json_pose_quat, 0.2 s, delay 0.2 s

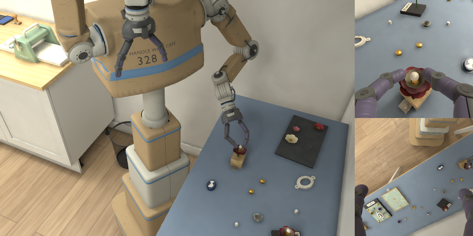R 299 -175 608, 0 0 -100, 0 100 0, 126, tips 0 -74 146, 0 74 147. L 356 212 116, 80 -17 -57, -21 -98 0, 23, tips 0 20 146, 0 -19 147. Base. Camera 1043 -509 1148, -63 38 -68, 52 85 0
{"right": {"position": [0.299, -0.175, 0.608], "rotation": [0.001, 0.000, -1.000, 0.000], "gripper": 0.126, "thumb": [0.000, -0.074, 0.146], "index": [0.000, 0.074, 0.147]}, "left": {"position": [0.356, 0.212, 0.116], "rotation": [0.047, 0.882, -0.092, 0.460], "gripper": 0.023, "thumb": [0.000, 0.020, 0.146], "index": [0.000, -0.019, 0.147]}, "base": [0.000, 0.000, 0.000]}

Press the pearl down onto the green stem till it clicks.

{"right": {"rotation": [0.001, 0.000, -1.000, -0.001]}, "left": {"position": [0.357, 0.211, 0.123]}}
